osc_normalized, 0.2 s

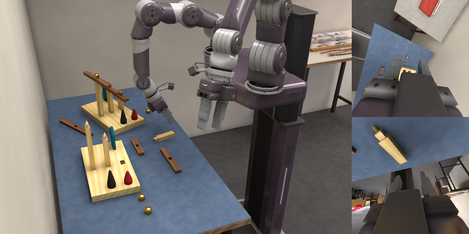R 289 -164 86, -53 2 -85, -6 -100 1, 51. L 351 393 361, 27 20 -94, 90 31 32, 46. Base. Camera 704 1160 845, -28 -83 -48, -95 32 -1

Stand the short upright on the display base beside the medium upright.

[0.001, -0.002, -0.001, 0.000, 0.000, 0.000, -0.08, 0.002, -0.003, 0.000, 0.000, 0.000, 0.000, 0.02, 0.007, -0.162, 0.176]
